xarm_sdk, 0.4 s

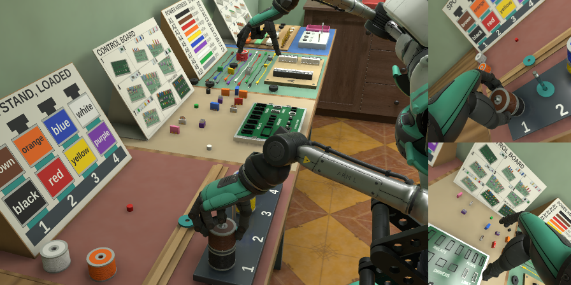R 553 -302 1027, -1 0 -100, 100 -1 -1, 96, tips 15 -12 123, 23 106 124, 6 106 125, -10 40 67, -21 39 60. L 462 405 898, 1 1 -100, -100 -1 -1, 44, tips 15 -16 124, 23 -75 125, 6 -75 125, -10 -43 55, -22 -42 51. Base. Camera 279 1048 1436, 26 -84 -47, -96 -30 0
right.set_servo_cartesian([552.6, -302.2, 1027.0, -179.7, -0.1, 89.6])
right.set_gripper_position(850)
right.move_thumb(15.0, -12.3, 123.0)
right.move_index(23.3, 105.5, 124.3)
right.move_middle(6.1, 106.3, 125.3)
right.move_ring(-10.0, 40.2, 66.5)
right.move_little(-21.0, 38.7, 59.9)
left.set_servo_cartesian([462.4, 404.7, 897.6, -179.5, 0.8, -89.3])
left.set_gripper_position(393)
left.move_thumb(15.5, -15.8, 124.1)
left.move_index(23.0, -75.2, 125.1)
left.move_middle(5.8, -75.2, 124.9)
left.move_ring(-10.0, -43.2, 55.5)
left.move_little(-22.0, -41.8, 50.5)
base.move(0.0, 0.0, 0.0)

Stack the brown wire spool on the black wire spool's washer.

right.set_servo_cartesian([552.7, -302.4, 1026.9, -179.7, -0.1, 89.6])
right.move_thumb(14.9, -12.0, 123.1)
right.move_index(23.1, 105.6, 124.3)
right.move_middle(5.9, 106.3, 125.3)
right.move_ring(-10.1, 40.5, 66.4)
right.move_little(-20.7, 38.6, 60.0)
left.set_servo_cartesian([462.9, 404.7, 898.9, -179.5, 0.8, -89.7])
left.set_gripper_position(417)
left.move_thumb(15.3, -14.2, 124.3)
left.move_index(23.3, -77.0, 125.3)
left.move_middle(5.8, -77.0, 125.3)
left.move_ring(-10.3, -42.6, 55.6)
left.move_little(-21.5, -41.8, 50.5)
base.move(0.0, 0.1, 0.0)
